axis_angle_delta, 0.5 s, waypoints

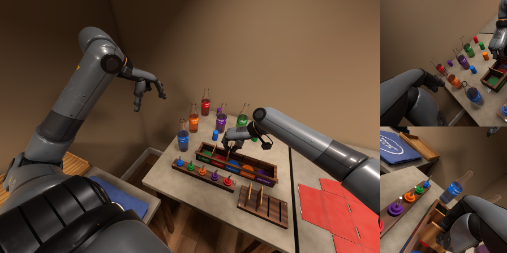R 567 180 105, -1 7 -100, -23 97 7, 0, tips 17 39 123, 24 53 124, 6 54 124, -14 43 56. L 400 457 327, 0 0 -100, -100 0 0, 96, tips 17 13 122, 29 -106 123, 6 -107 125, -13 -40 67. Base. Head 38 40. Camera 118 53 602, 60 47 -64, 61 -79 0

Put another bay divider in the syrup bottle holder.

right position: 0.0 0.1 -1.4; rotation: -0.77 -0.64 0.00 0.5; thumb: 0.4 2.4 -1.1; index: -0.1 -1.6 -0.7; middle: 0.0 -1.0 -0.6; ring: 0.0 0.0 0.0
left position: 0.0 0.0 0.0; thumb: 0.0 0.0 0.0; ring: 0.0 0.0 0.0
base: 0.0 0.0 0.0
